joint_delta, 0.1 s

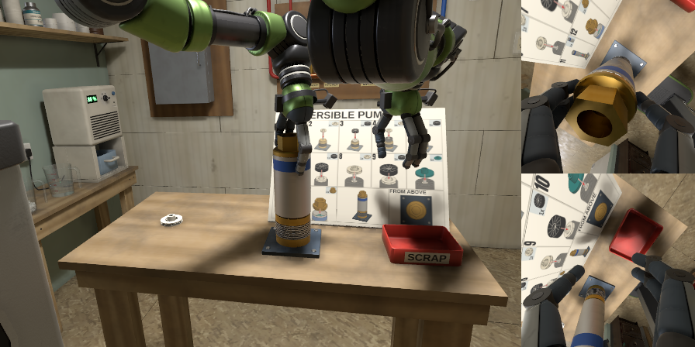R joints 25 16 81 34 -75 121, 583 -388 988, 0 0 -100, -85 -53 0, 67, tips 0 -43 145, 12 41 147, -12 41 147. L joints -40 39 47 25 -99 66, 529 -174 998, 19 10 -98, -88 -42 -21, 72, tips 0 45 145, 12 -45 146, -12 -45 147. Torso joints 816. Base. Camera -172 -237 1177, 94 18 -29, 17 -98 -4

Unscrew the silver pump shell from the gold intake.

R500500499500500500501t500499500i500500500m500500500 L503467558524646833485t500485499i500509499m500510499 B500500500
